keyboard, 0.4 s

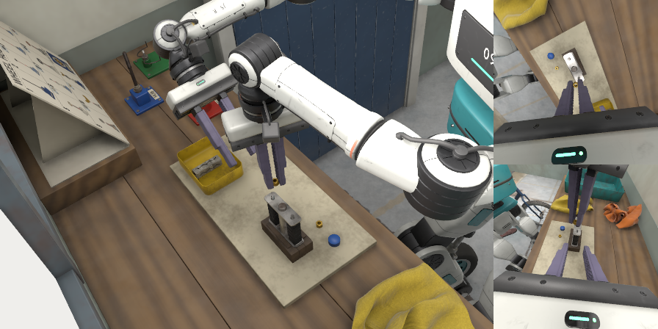R -112 722 689, 45 62 -65, -82 0 -57, 36. L -50 715 615, 0 100 0, -96 0 -29, 11. Camera 876, -10 73 67, 99 14 0

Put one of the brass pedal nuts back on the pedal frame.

L> a5 r2 s4 q2 x11
